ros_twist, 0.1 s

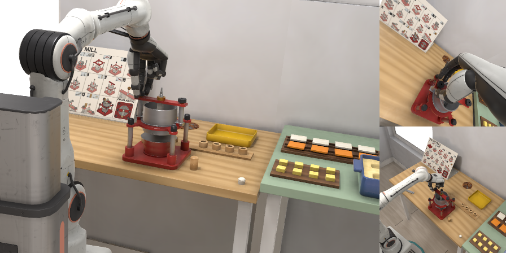R 572 -67 219, -1 -1 -100, 99 -13 -1, 35, tips 21 39 176, 34 94 178, 9 95 178, -14 58 90, -31 57 80. Base. Camera -944 -441 596, 95 13 -30, 16 -98 8

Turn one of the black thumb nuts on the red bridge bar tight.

twist: {linear: {x: -0.002, y: -0.001, z: 0.003}, angular: {x: 0.01, y: -0.01, z: 0.28}}
gripper: {position: 0.035}
thumb: {thumb_x: 0.000, thumb_y: 0.000, thumb_z: 0.000}
index: {index_x: 0.000, index_y: 0.000, index_z: 0.000}
middle: {middle_x: 0.000, middle_y: 0.000, middle_z: 0.000}
ring: {ring_x: 0.000, ring_y: -0.004, ring_z: 0.013}
little: {little_x: 0.000, little_y: -0.008, little_z: 0.013}
cmd_vel: {linear: {x: 0.000, y: 0.000}, angular: {z: 0.00}}
